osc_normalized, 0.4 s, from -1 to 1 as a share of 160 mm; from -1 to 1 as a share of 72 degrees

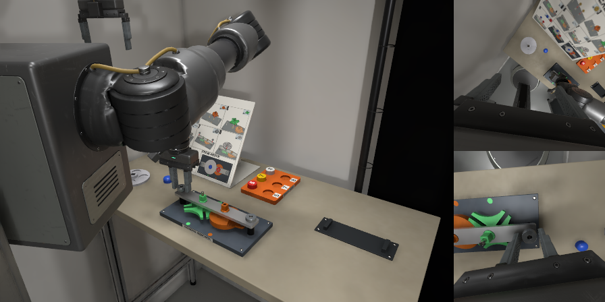R 451 -158 74, 0 0 -100, 32 95 0, 36. L 539 51 470, 0 0 -100, 0 -100 0, 110. Base. Camera -363 -446 586, 89 16 -42, 17 -99 -2

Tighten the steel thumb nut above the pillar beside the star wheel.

[0.003, 0.001, 0.000, 0.000, 0.000, -0.003, 0.99, 0.000, 0.000, 0.000, 0.000, 0.000, 0.000, -1.00, 0.000, 0.000, 0.000]
